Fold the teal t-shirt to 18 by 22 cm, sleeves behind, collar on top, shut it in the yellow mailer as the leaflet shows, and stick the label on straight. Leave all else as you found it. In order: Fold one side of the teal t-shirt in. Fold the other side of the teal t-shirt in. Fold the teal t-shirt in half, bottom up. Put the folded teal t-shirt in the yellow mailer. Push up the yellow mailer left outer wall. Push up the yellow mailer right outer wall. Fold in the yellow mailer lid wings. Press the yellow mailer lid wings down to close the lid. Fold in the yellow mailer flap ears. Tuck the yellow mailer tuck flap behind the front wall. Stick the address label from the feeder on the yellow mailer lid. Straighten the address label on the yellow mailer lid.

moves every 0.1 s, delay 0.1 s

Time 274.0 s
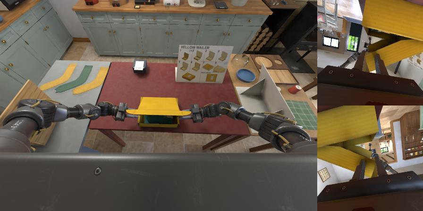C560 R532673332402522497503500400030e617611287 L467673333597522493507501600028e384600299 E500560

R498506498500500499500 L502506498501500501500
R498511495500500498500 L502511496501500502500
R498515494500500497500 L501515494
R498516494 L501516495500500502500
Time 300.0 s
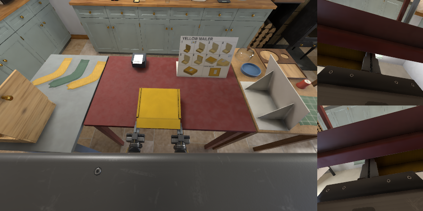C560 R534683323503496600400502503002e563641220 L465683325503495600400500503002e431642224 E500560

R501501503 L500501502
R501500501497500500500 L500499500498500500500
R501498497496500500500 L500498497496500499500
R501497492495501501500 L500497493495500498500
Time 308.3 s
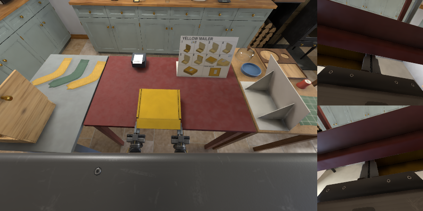C560 R534683323503486599400500503002e559641222 L465683325503486599400501503002e436642225 E500560

R500499502503500500500 L500500501504499500500
R500500501503501500500 L501500501
hold
R499500501 L500501501
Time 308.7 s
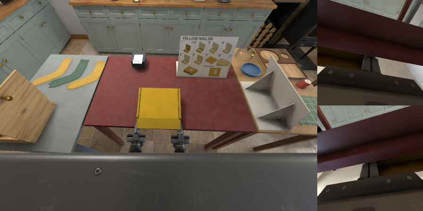C560 R534683323503483598400500503002e556641224 L465683325503482598400501503002e439642227 E500560

R499500501500500500500
L501500500500500500500
hold
hold
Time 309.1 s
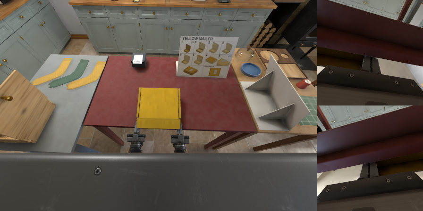C560 R534683323503483599400500503002e556641224 L465683325503483598400501503002e439642227 E500560

R500500500 L501501500
R500501500 L501501500500500500515
hold
R500502500
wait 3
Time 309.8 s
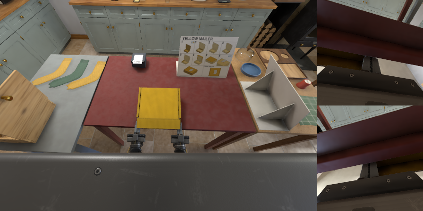C560 R534683324503483598400500503002e556641225 L466683326503482598400501503002e439642227 E500560

hold
hold
L499501494
L499503484
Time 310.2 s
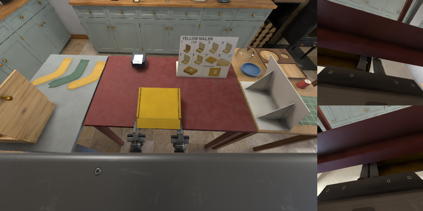C560 R534683324503482598400500503002e556641225 L466683326503482598400501503017e440642227 E500560

L499504477
L499504474
L499504474500500500503
L499505474
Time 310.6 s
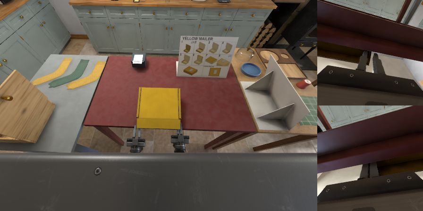C560 R534683324503482598400500503002e556641225 L465685316503483598400501503017e440641220 E500560

L501501477498500500505
L505495480493500500500
L509490484489500500500
L511489487487500501500
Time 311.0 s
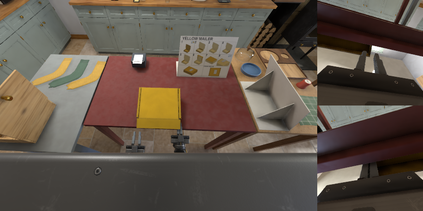C560 R534683324503482598400500503002e556641225 L466684307503489599400501503022e434639211 E500560

L513488491486500501504
L515487495486500500500
L516485499486500500500e490496493
L518484502485500501500e495498496
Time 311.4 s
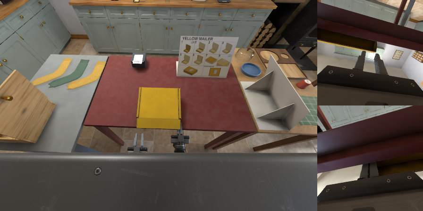C560 R534683324503482598400500503002e556641225 L471680303503506600400501503026e429637206 E500560

L519484504485500501504
L520486505485500500500
L520489506485501500503
L519494507486501500500
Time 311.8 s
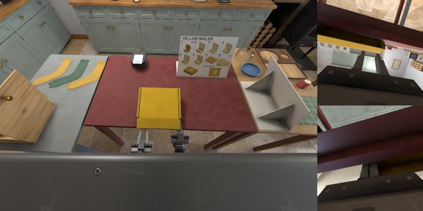C560 R534683324503482598400500503002e556641225 L480673305503530595400501502033e431636204 E500560

L519498509486500501500
L518500512486500501500
L516501513487500500504
L512502513488500500500
